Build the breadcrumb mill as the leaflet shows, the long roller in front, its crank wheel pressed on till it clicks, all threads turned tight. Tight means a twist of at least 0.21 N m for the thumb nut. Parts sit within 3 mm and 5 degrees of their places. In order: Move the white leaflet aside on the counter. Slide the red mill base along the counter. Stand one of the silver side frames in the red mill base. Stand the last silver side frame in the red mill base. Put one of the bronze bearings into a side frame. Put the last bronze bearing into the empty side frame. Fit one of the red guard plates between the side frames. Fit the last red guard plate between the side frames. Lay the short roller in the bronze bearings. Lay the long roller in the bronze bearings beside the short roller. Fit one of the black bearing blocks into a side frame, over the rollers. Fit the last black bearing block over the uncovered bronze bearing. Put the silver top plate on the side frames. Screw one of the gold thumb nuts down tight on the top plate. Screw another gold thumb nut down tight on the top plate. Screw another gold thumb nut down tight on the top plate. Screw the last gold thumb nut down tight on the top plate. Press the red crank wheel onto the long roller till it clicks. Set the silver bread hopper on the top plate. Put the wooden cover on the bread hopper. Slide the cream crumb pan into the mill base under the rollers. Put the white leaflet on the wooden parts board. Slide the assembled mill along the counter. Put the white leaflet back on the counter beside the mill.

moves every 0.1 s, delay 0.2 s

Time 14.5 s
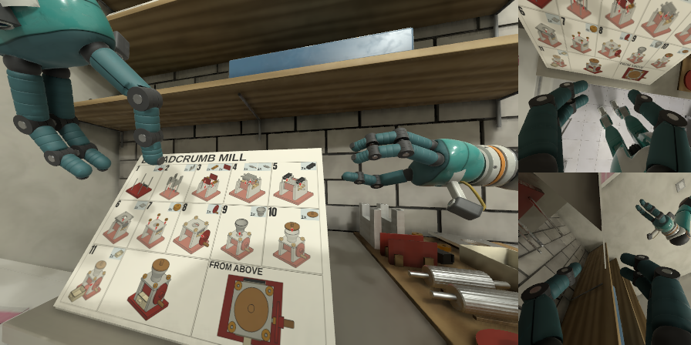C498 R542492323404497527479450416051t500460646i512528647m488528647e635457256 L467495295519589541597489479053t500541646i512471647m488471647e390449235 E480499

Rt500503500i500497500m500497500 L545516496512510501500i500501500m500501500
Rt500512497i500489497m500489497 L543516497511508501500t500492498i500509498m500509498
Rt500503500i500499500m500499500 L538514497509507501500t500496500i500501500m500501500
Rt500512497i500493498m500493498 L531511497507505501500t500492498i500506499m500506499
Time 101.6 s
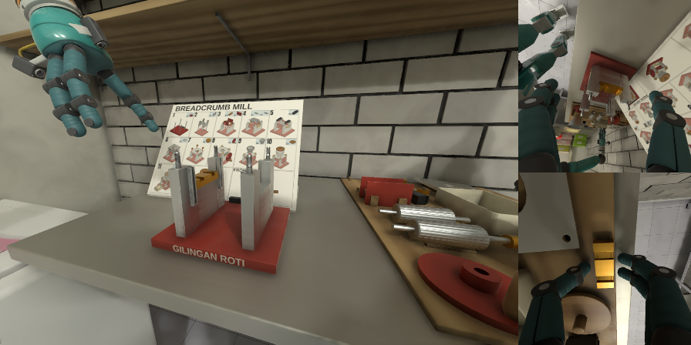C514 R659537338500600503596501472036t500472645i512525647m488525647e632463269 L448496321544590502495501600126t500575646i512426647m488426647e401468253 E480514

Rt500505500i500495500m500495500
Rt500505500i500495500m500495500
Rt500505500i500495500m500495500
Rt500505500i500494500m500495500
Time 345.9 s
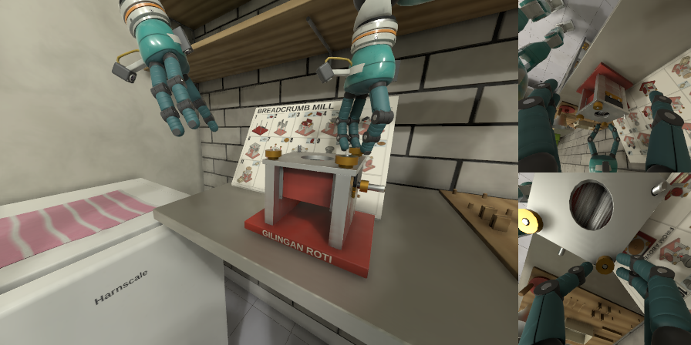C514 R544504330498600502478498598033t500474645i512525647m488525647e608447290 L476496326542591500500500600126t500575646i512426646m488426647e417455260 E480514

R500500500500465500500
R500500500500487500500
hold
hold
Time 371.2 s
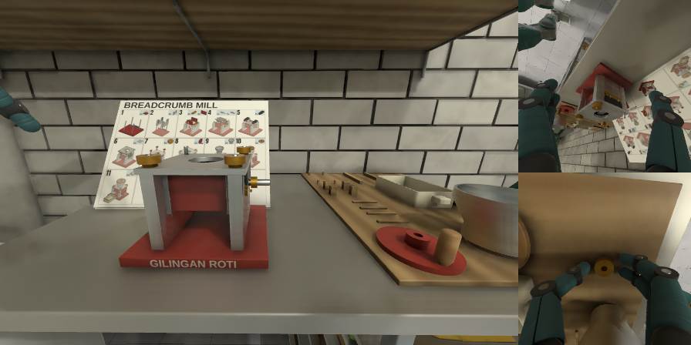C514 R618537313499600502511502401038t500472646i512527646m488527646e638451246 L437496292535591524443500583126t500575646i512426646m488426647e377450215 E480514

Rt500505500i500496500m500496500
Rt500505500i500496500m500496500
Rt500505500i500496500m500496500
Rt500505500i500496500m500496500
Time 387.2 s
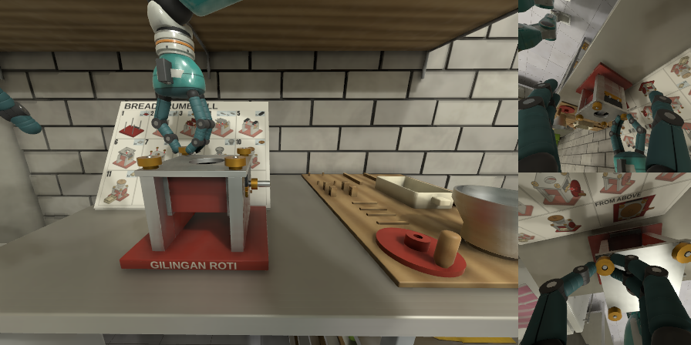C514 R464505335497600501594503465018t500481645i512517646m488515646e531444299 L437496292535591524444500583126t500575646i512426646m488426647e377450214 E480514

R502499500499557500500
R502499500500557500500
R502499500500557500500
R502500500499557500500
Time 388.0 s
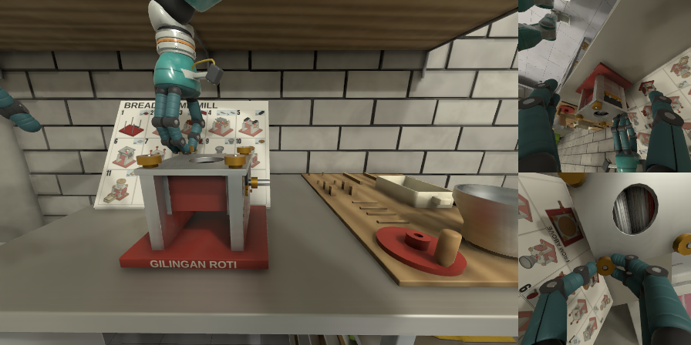C514 R464505335497600501446499416017t500481645i512517646m488515646e529438296 L437496292535591524443500583126t500575646i512426646m488426647e377450214 E480514

R501499500499557500500
R501499500500557500500
R501499500500553501500
R501499500500533501500
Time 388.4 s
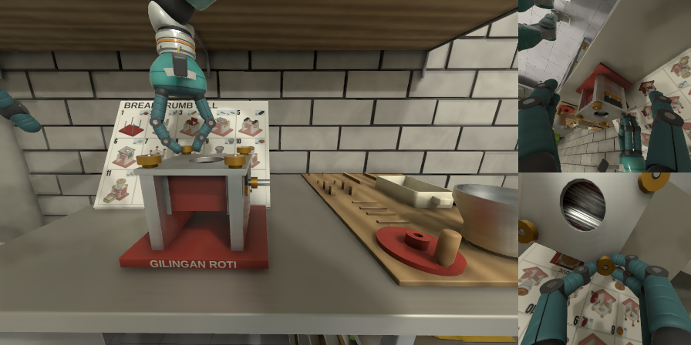C514 R464505335497600501401498485017t500482645i512517646m488515646e527436294 L437496292535591524443500583126t500575646i512426646m488426647e377450214 E480514

R501499501500513500500
hold
hold
R500499500500497500500t500509497i500493498m500493498
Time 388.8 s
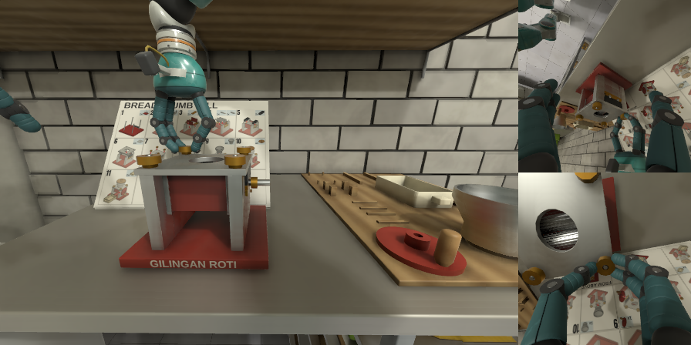C514 R464505335497600501401497515017t500482645i512517646m488515646e527435293 L437496292535591524444500583126t500575646i512426646m488426647e377450215 E480514

R500498500500495500500t500503499i500498499m500498499
R500497501500489500500t500499500i500501500m500501500
R500497501500481500500t500498500i500502500m500502500e500499499
R500498500500466500500t500497500i500503500m500503500
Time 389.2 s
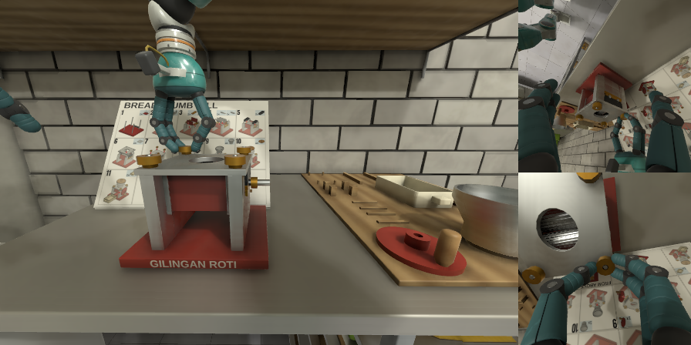C514 R464504335497600501400497509019t500481645i512518647m488516647e527435293 L437496292535591524444500583126t500575646i512426646m488426647e377450214 E480514

R500500499501451500500t500496500i500504500m500504500
R501501499501444500500t500494500i500504500m500508500
R500500500500442499500t500496500
R500500500500443499500t500498500m500504500
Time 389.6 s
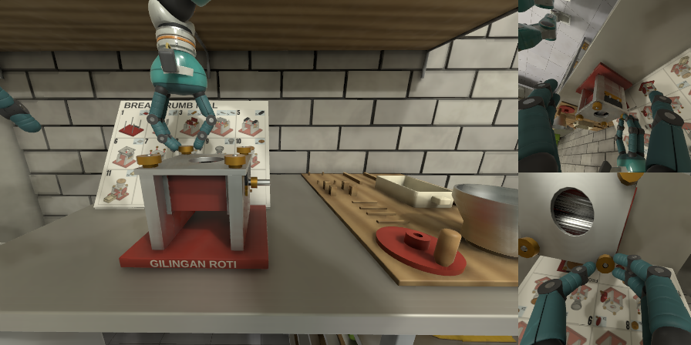C514 R464504335497600501411498454026t500477645i512522647m488520647e528436295 L437496292535591524443500583126t500575646i512426646m488426647e377450215 E480514

R499500499500442499500i500501500
R500500499501442500500
R500500500500443500500
R500500500500443500500
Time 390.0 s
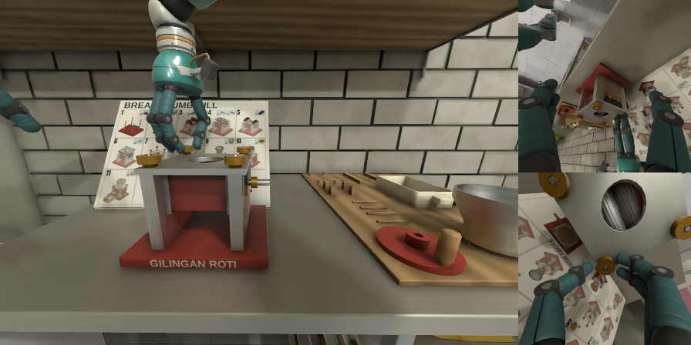C514 R464503335497600501476500403033t500474646i512524647m488525647e530440297 L437496292535591524443500583126t500575646i512426646m488426647e377450215 E480514

R499500500500442500500
R500500500501442499500e501503501
R500500500501442500500
R499500499500442500500
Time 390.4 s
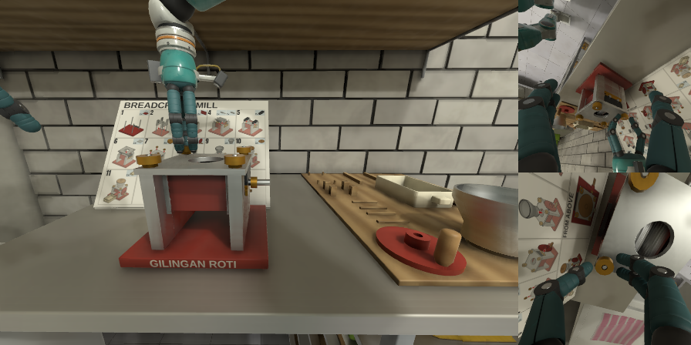C514 R464504335497600501565502424033t500474646i512524647m488525647e531442298 L437496292535591524443500582126t500575646i512426646m488426647e377450214 E480514

R500501500500443499500
R500500500501443500500
R500500500500443500500
R500500500500442500500
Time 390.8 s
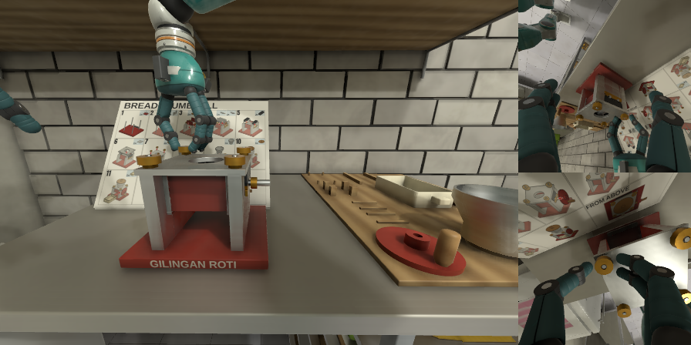C514 R464504335497600501599503488033t500474646i512524647m488525647e531445300 L437496292535591524443500583126t500575646i512426646m488426647e377450215 E480514

R500500500501442500500
R500500500501443500500
R500500500500443499500e499502500
R500500500500442499500
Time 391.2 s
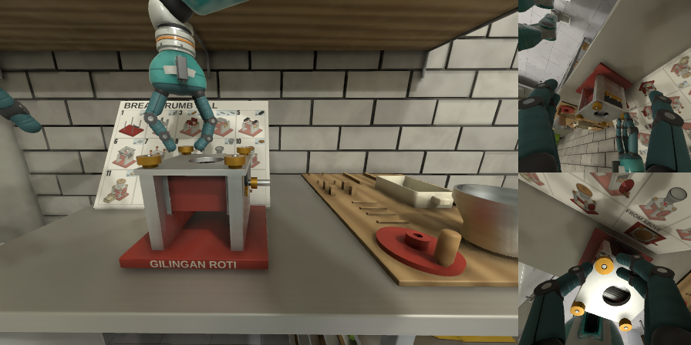C514 R464504335497600501567502574033t500474646i512524647m488525647e532448301 L437496292535591524444500583126t500575646i512426646m488426647e377450215 E480514

R499500499500442500500
R500500500500443500500
R500500500501443500500
R500501500501442500500
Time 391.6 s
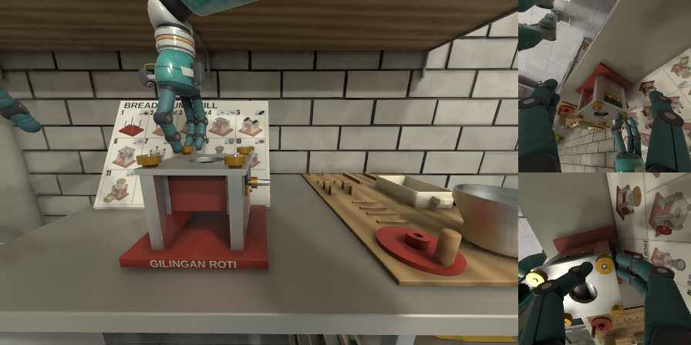C514 R464504335497600501499499600033t500474646i512524647m488525647e532449301 L437496292535591524443500583126t500575646i512426646m488426647e377450215 E480514

R500501500500446499500
R500501500500466499500
hold
hold
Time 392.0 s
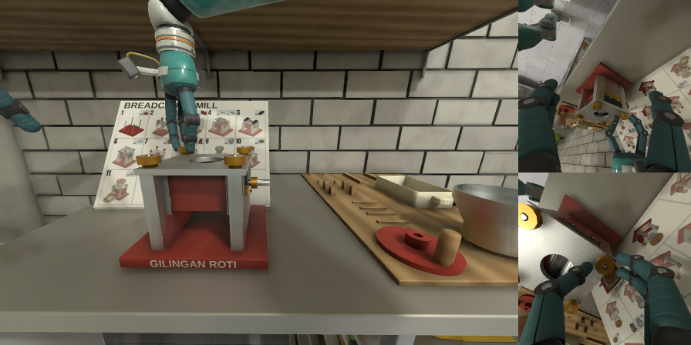C514 R464504335497600501426497568033t500474646i512524647m488525647e532451302 L437496292535591524443500583126t500575646i512426646m488426647e377450215 E480514

hold
R500501500500501500500t500505500i500495500m500495500
R500501500500503500500
R500501500500504500500t500505500i500495500m500495500
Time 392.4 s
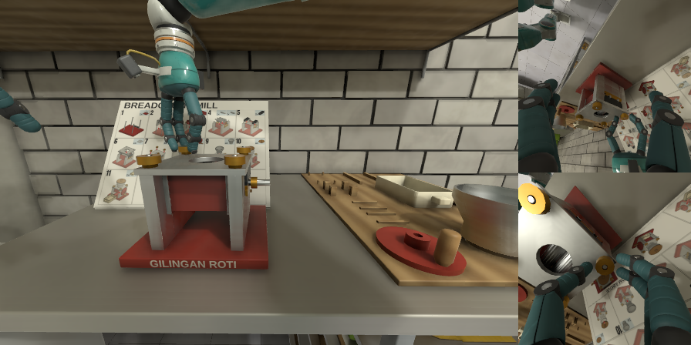C514 R464504335497600501426497567032t500475646i512524647m488524647e532451302 L437496292535591524443500583126t500575646i512426646m488426647e377450215 E480514

R500501500500504500500t500505500i500495500m500495500
R500500500500503500500t500505500i500495500m500495500
R500500500500503500500t500500499i500495500m500495500
R500500500500504500500t500499500i500499500m500497500
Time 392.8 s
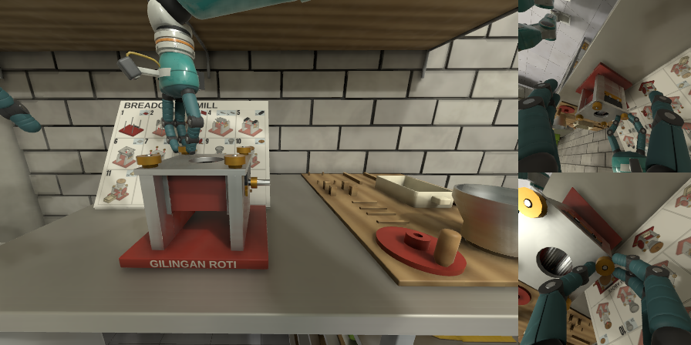C514 R464504335497600501429497571020t500480646i512518647m488518647e532451302 L437496292535591524443500583126t500575646i512426646m488426647e377450215 E480514

R500500500500505500500t500506498i500496498m500496498
R500500500500510500500t500512496i500493497m500494497
R500500500500518501500t500516494i500490496m500491496
R500500500500534501500t500514495
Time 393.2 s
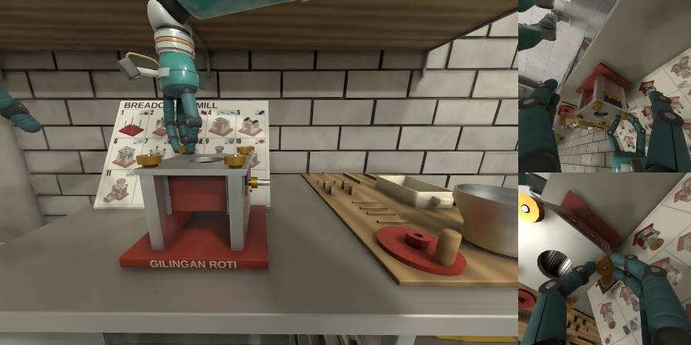C514 R464505335497600501439498579018t500481645i512516646m488516646e532451302 L437496292535591524444500583126t500575646i512426646m488426647e377450215 E480514

R500500501500548500500e499494497
R500500501500555500500m500491497
R500500501500557501500
R500500501499557501500
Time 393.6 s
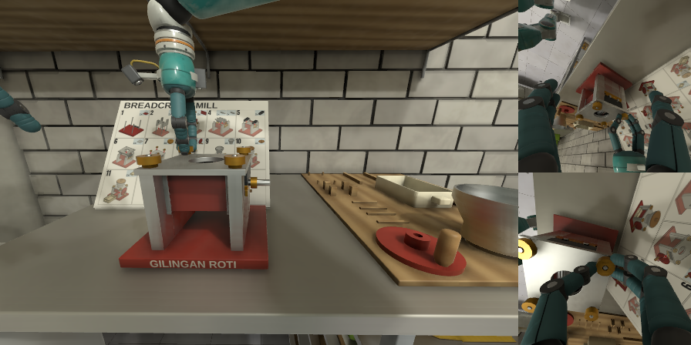C514 R464505335497600501504499600017t500482645i512516646m488516646e532449301 L437496292535591524444500583126t500575646i512426646m488426647e377450215 E480514

R501500501499557500500
R501500501500557500500
R501500501500557500500
R501500501500557500500e499492497
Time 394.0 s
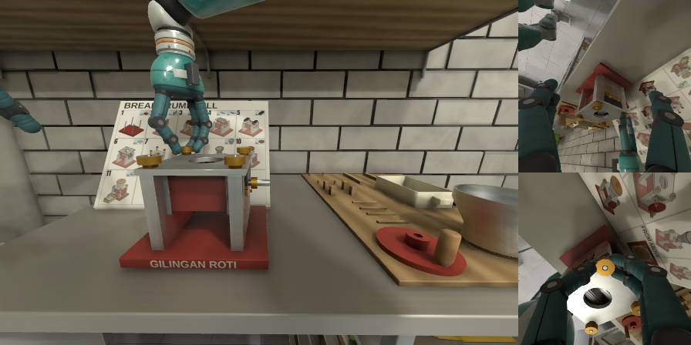C514 R464505335497600501577502564017t500482645i512516646m488516646e532448301 L437496292535591524444500583126t500575646i512426646m488426647e377450215 E480514

R501500501500557500500
R501500500500557500500
R501500500500557500500
R502500500500557500500
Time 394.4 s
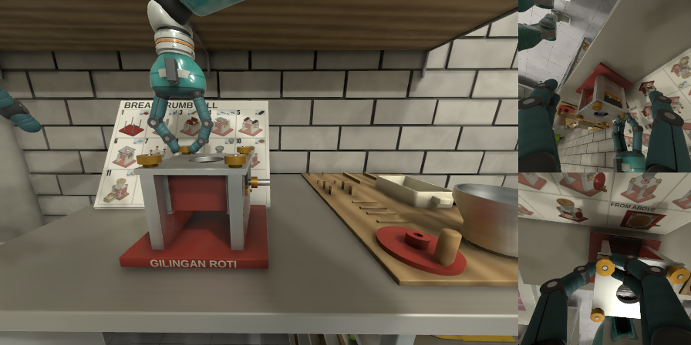C514 R464505335497600501599503485017t500481645i512516646m488516646e531445300 L437495292535591524443500583126t500575646i512426646m488426647e377450215 E480514

R502500500500557501500
R501500500499557501500
R501500500499557500500
R501500500499557500500e496492494
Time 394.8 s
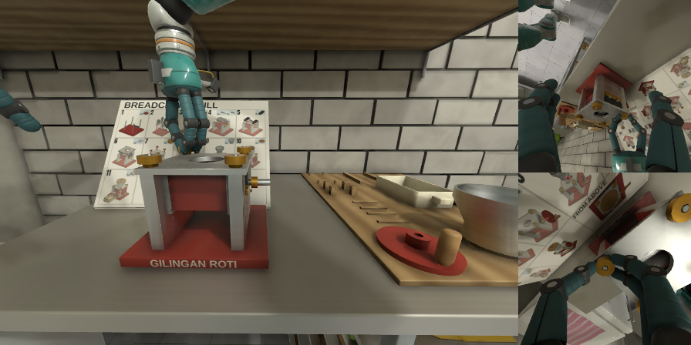C514 R464505335497600501563503423017t500481645i512516646m488516646e531443299 L437495292535591524444500583126t500575646i512426646m488426647e377450215 E480514

R501500500500557500500
R501500500500557500500
R501500500499557500500
R501500500499557500500
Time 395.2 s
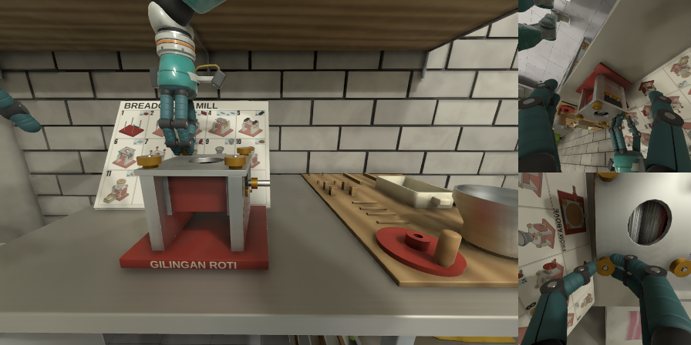C514 R464505335497600501484501401017t500482645i512516646m488516646e529440297 L437496292535591524444500583126t500575646i512426646m488426647e377450215 E480514

R501500500500557500500
R501500500500557500500
R501499500500556501500
R500499500500557501500
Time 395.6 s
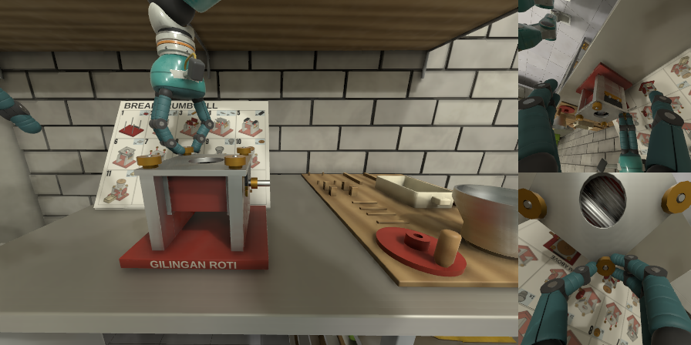C514 R464505335497600501416498446017t500482645i512516646m488516646e528438295 L437496292535591524444500583126t500575646i512426646m488426647e377450215 E480514

R500499500500553500500
R500499501500534500500
hold
R500499501500502500500
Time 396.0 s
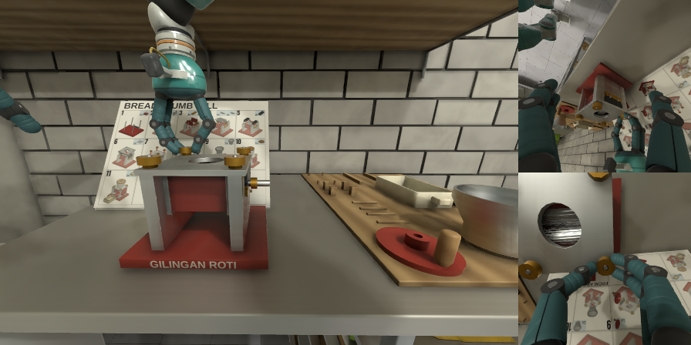C514 R464505335497600501401497514017t500482645i512516646m488516646e527436293 L437496292535591524444500583126t500575646i512426646m488426647e377450215 E480514

hold
hold
R500499501500498501500t500510497i500493498m500493498
R500499501500495501500t500503499i500497499m500498499
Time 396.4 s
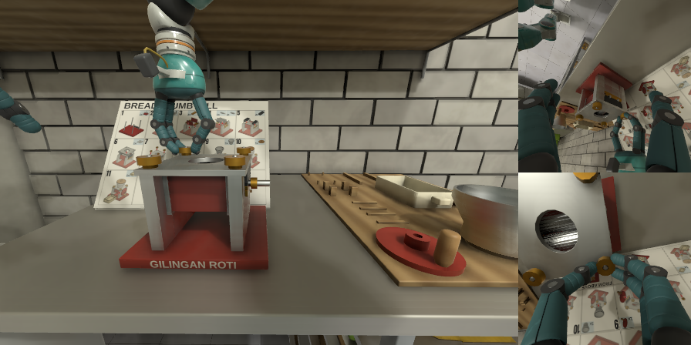C514 R464505334497600501401497514017t500482645i512516646m488516646e526436293 L437496292535591524444500583126t500575646i512426646m488426647e377450215 E480514

R500498501500489500500t500499500i500501500m500501500
R500497501500481500500t500498500i500502500m500502500
R500498500500465500500t500497500i500503500m500503500
R500499500500450499500t500496500i500504500m500504500e502504502
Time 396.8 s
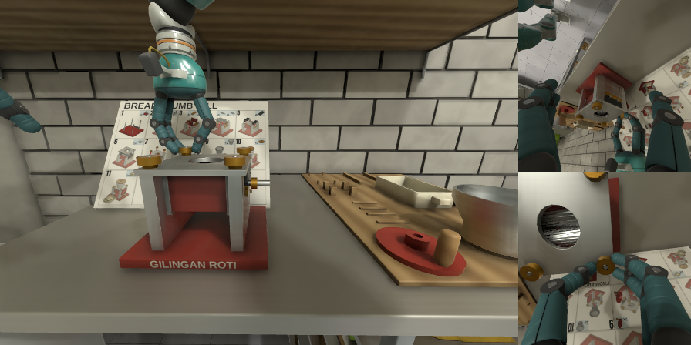C514 R464505335497600501400497499021t500480646i512519647m488518647e527436294 L437496292535591524443500583126t500575646i512426646m488426647e377450214 E480514

R500501499501443499500t500495500i500505500m500507500
R499501499501442500500
R500500500500442500500m500503500
R500500500500441499500
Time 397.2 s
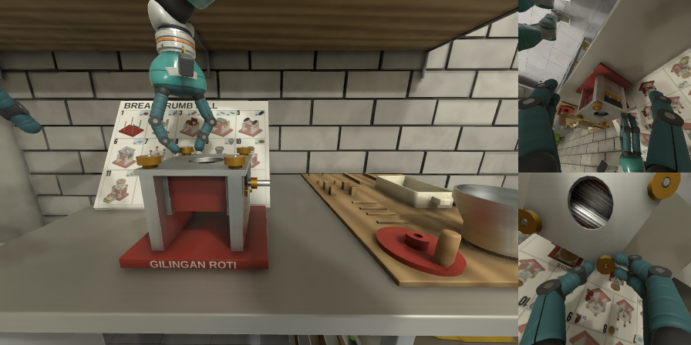C514 R464504335497600501430499428031t500475646i512523647m488524647e529438295 L437496292535591524443500583126t500575646i512426646m488426647e377450215 E480514

R500500500500441499500
R500500500500441500500
R500500500501442500500
R500500500501442500500
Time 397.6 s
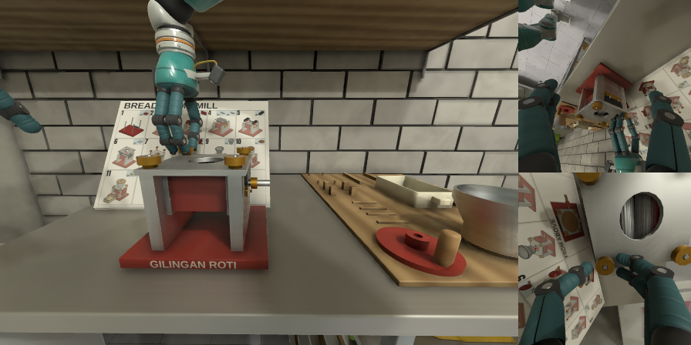C514 R464504335497600501520501402033t500474646i512524647m488525647e530441297 L437496292535591524444500583126t500575646i512426646m488426647e377450215 E480514

R500500499500441499500e501504501
R500501500500441499500
R499500500500441500500
R500500500500442500500
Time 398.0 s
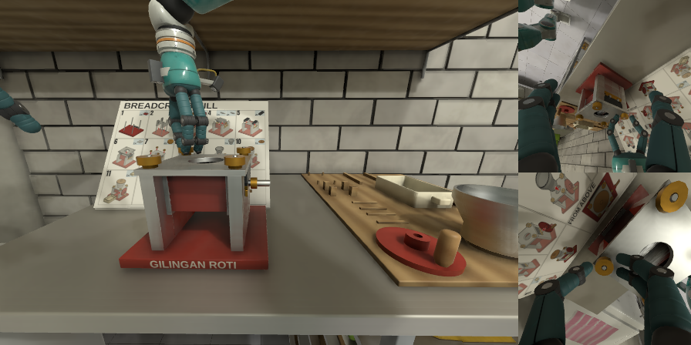C514 R464504335497600501588503452033t500474646i512524647m488525647e531444299 L437496292535591524443500583126t500575646i512426646m488426647e377450214 E480514

R500500500501442500500
R500500500501441500500
R500500499500441500500
R500500500500442499500
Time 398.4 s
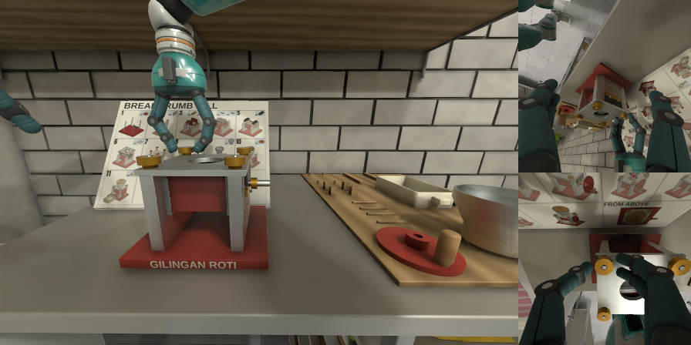C514 R464504335497600501593503536033t500474646i512524647m488525647e532446300 L437496292535591524444500583126t500575646i512426646m488426647e377450214 E480514

R500500500501442499500
R500500500501442500500e500501501
R500501500500442500500
R500501500500445500500
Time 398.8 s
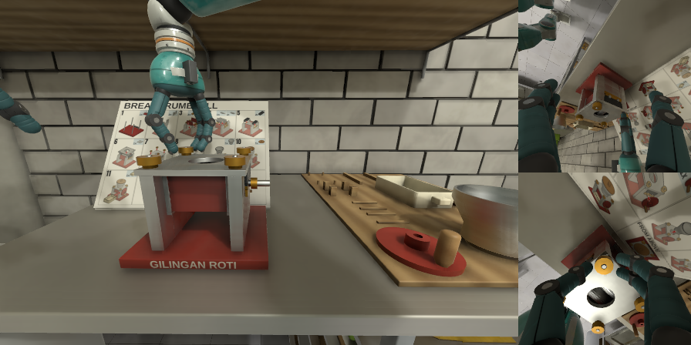C514 R464504335497600501534500594033t500474646i512524647m488525647e532448301 L437496292535591524444500583126t500575646i512426646m488426647e377450214 E480514

R500502500500465500500
R499500500500487500500
hold
hold
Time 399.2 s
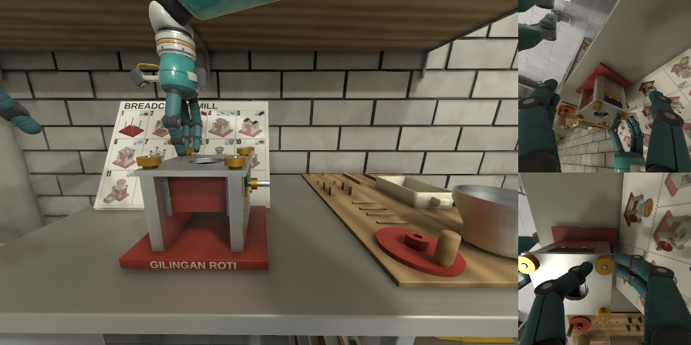C514 R464505335497600501493499600033t500474646i512524647m488525647e532450301 L437496292535591524444500583126t500575646i512426646m488426647e377450214 E480514

R500501500500502500500t500505500i500495500m500496500
R500502500500503500500t500506500i500494500m500495500
R500501500500504500500t500506500m500495500
R500500500500504500500t500506500i500494500m500495500
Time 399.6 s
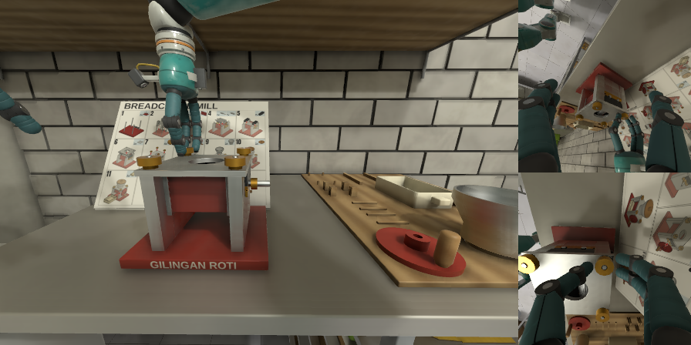C514 R464505335497600501495499600027t500478646i512521647m488522647e532450301 L437496292535591524444500583126t500575646i512426646m488426647e377450214 E480514

R500500500500503500500t500501500i500494500m500495500
R500500500500504500500t500500499i500494500m500495500
R500500501500510500500t500503498i500498499m500499499
R500500500500519500500t500516494i500491496m500492496
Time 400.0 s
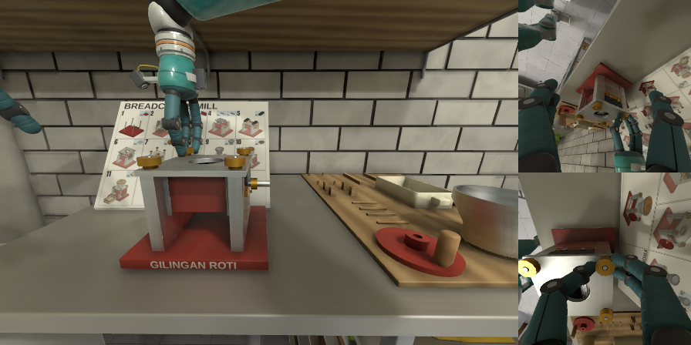C514 R464505335497600501502499600020t500479646i512516648m488517647e532450301 L437496292535591524443500583126t500575646i512426646m488426647e377450214 E480514

R500500500500535500500t500527488i500483492m500484493
R500500500500549500500t500533483i500477489m500478490
R501499501500556500500
R501499501500559501500i500476489
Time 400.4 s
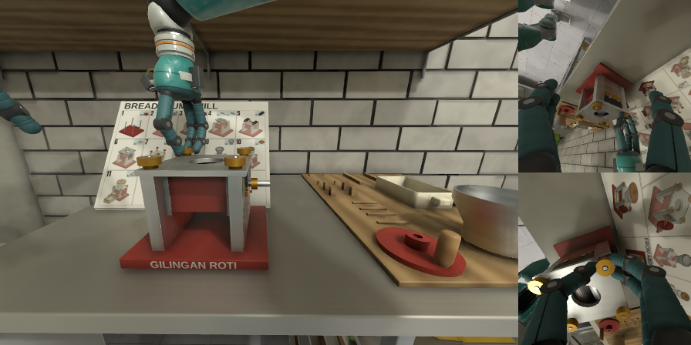C514 R464505335497600501547500588016t500483645i512515646m488516646e532449301 L437496292535591524443500583126t500575646i512426646m488426647e377450214 E480514

R501499501500559501500e500492498
R502499501499558500500
R502499501499559500500
R502499500500559500500
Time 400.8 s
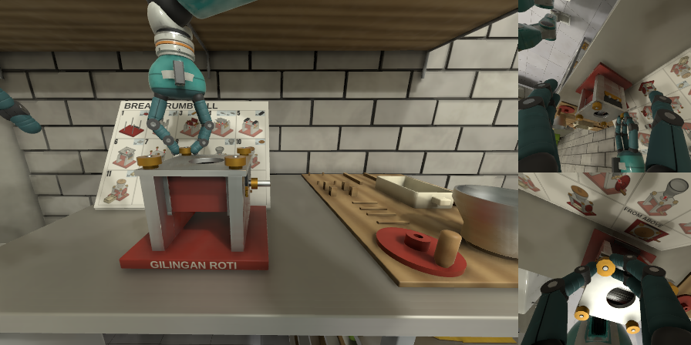C514 R463505335497600501599503512015t500483645i512515646m488515646e531447300 L437496292535591524443500583126t500575646i512426646m488426647e377450214 E480514

R502499500500559500500
R502499500500558501500
R502499500500559501500
R502499500499559500500e497491496
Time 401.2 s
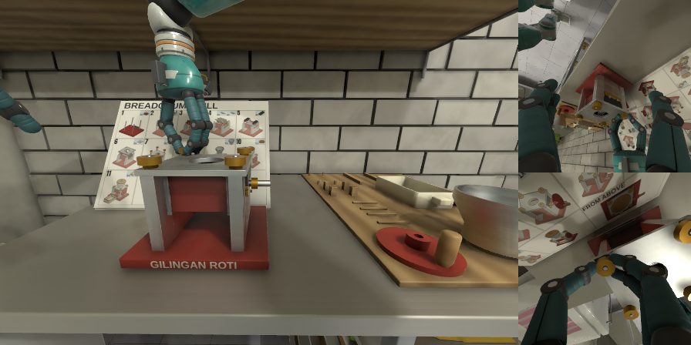C514 R464505335497600501580503441015t500483645i512515646m488515646e531444299 L437496292535591524443500583126t500575646i512426646m488426647e377450214 E480514

R501499500499559500500
R501499499500556500500
R501498499500546500500t500528486i500478490m500480492
R501499499500535500500t500529485
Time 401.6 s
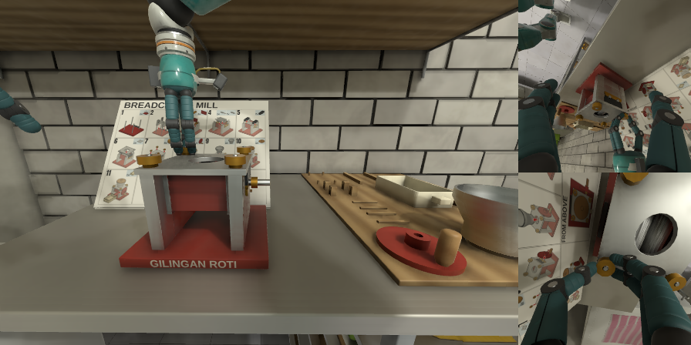C514 R464505335497600501508501400015t500483645i512515646m488515646e530441297 L437496292535591524443500582126t500575646i512426646m488426647e377450214 E480514

R501499500500529501500t500530484i500477489m500479491
R501498500500528501500
R501498500500528500500
R500499500500528500500
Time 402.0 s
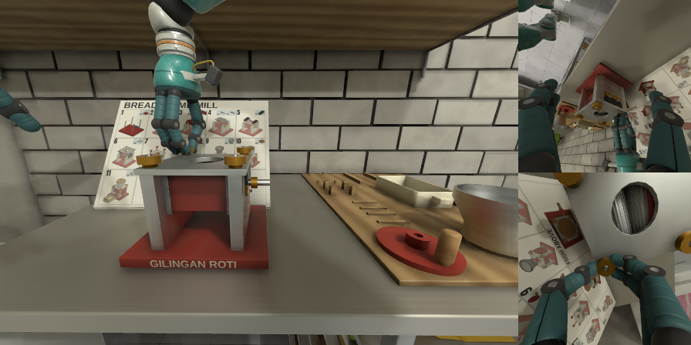C514 R464505335497600501461500408015t500483645i512515646m488516646e530440297 L437496292535591524443500583126t500575646i512426646m488426647e377450214 E480514

R500498500500529500500
R500498500500527500500
R500499500500521500500
R500499500500514500500
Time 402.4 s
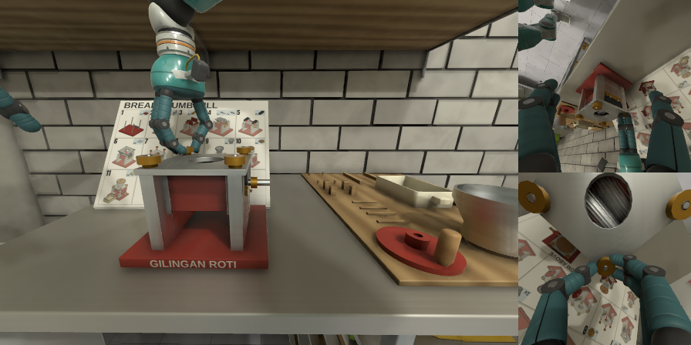C514 R464505335497600501425498433015t500483645i512515646m488516646e528439296 L437496292535591524443500583126t500575646i512426646m488426647e377450215 E480514

R500500500500496500500
Rm500477490
hold
hold
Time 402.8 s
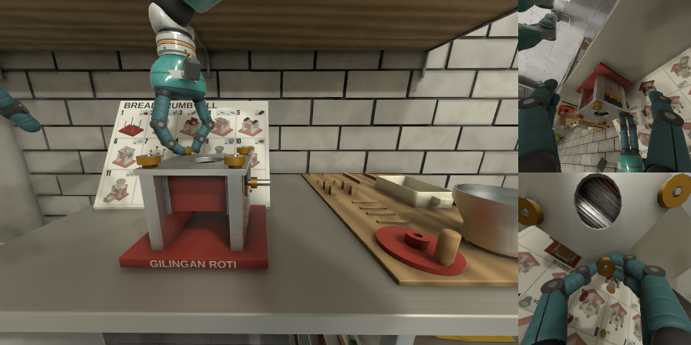C514 R464505335497600501426498433015t500483645i512515646m488516646e529439296 L437496292535591524444500583126t500575646i512426646m488426647e377450215 E480514

hold
R499498500500507500500t500530483i500476488m500477489
R499497500500513500500t500531483i500475488m500476489
R499497500500510500500
hold
